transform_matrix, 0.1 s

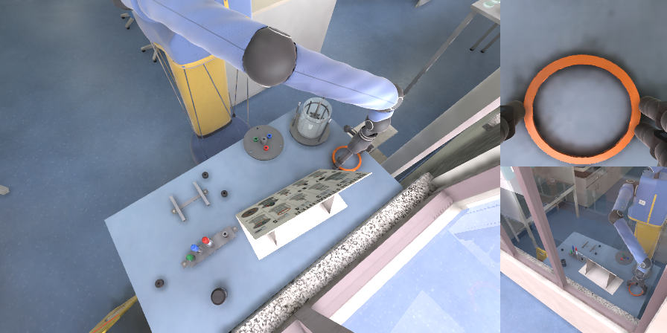R 813 254 21, 0 1 -100, -7 100 1, 121, tips 0 -75 177, 15 69 178, -15 69 178. Base. Camera 962 -373 922, -35 24 -90, 55 83 0
matrix: -0.997 -0.071 0.000 0.813 -0.071 0.997 0.012 0.254 0.000 0.012 -1.000 0.021; gripper: 0.121; thumb: 0.000 -0.075 0.177; index: 0.015 0.069 0.178; middle: -0.015 0.069 0.178
base: 0.000 0.000 0.000

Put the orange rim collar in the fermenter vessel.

matrix: -0.997 -0.071 -0.001 0.813 -0.071 0.997 0.016 0.254 0.000 0.016 -1.000 0.031; gripper: 0.106; thumb: 0.000 -0.068 0.177; index: 0.015 0.064 0.178; middle: -0.015 0.063 0.178
